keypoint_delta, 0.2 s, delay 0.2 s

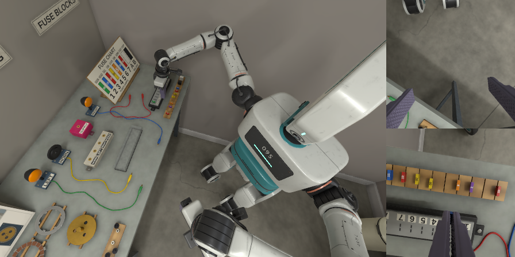R -69 813 675, 0 100 0, -24 0 -97, 4. L 85 617 -4, 0 100 0, 51 0 -86, 128. Base. Camera 881, 11 86 49, 99 -13 0

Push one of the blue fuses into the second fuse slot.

R452511496499500496501500505 L500500500 B500500500
